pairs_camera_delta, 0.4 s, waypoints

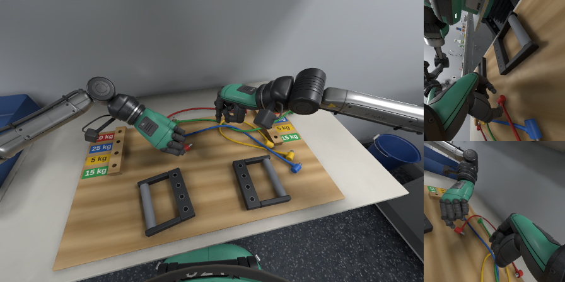R 23 -63 454, -33 46 83, -70 -70 12, 0, tips 21 44 81, 17 48 125, 6 43 75, -10 40 66, -22 39 60. L -102 13 482, 39 24 89, -67 -59 46, 21, tips 15 -22 124, 16 -72 125, 6 -44 74, -10 -40 66, -21 -39 60. Base. Camera 436, 1 -61 -79

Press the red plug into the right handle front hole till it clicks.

R: position x=+0 y=+0 z=+0 thumb thumb_x=+0 thumb_y=+0 thumb_z=+0 index index_x=+0 index_y=+0 index_z=+0 middle middle_x=+0 middle_y=+0 middle_z=+0 ring ring_x=+0 ring_y=-1 ring_z=+1 little little_x=+0 little_y=+0 little_z=+0 | L: position x=+6 y=+9 z=+14 rotation rx=+2.5 ry=+3.0 rz=-1.0 grip=-1 thumb thumb_x=+0 thumb_y=+0 thumb_z=+0 index index_x=+0 index_y=+0 index_z=+0 middle middle_x=+0 middle_y=+0 middle_z=+0 ring ring_x=+0 ring_y=+0 ring_z=+0 little little_x=+0 little_y=+0 little_z=+0
